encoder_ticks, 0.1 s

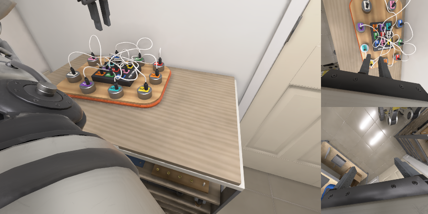R joints -6 116 27 105 -60 101 -154, 343 -380 292, 0 0 -100, 0 100 0, 110. L joints 46 103 -14 101 89 -115 -74, 290 548 302, 10 26 -96, 96 23 17, 23. Torso joints 346. Base. Head 49 44. Camera 95 62 424, 48 54 -69, 75 -66 0
1976,3364,2361,3241,1370,3200,292,110,2571,3215,1888,3201,3062,741,1205,23,346,0,0,2048,2602,2543

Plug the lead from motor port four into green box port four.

1976,3363,2360,3241,1370,3200,292,110,2441,3292,2001,3247,3224,763,1422,23,347,0,0,2048,2601,2543
